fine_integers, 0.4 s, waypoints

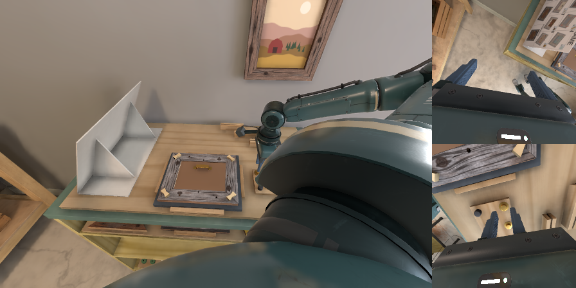R 249 -443 73, 0 0 -100, 67 -75 0, 27. L 596 253 415, 29 -19 -94, -56 -83 -1, 110. Base. Head -45 42. Camera 88 -59 522, 52 -53 -67, -71 -71 0
24894,-44337,7250,29346,11183,69,2679,59614,25322,41481,28730,-8749,5088,11000,0,0,0,-7863,7343

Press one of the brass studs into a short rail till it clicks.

24984,-44251,4249,29348,11184,70,2679,59617,25318,41486,28730,-8750,5090,11000,11,22,0,-7841,7340
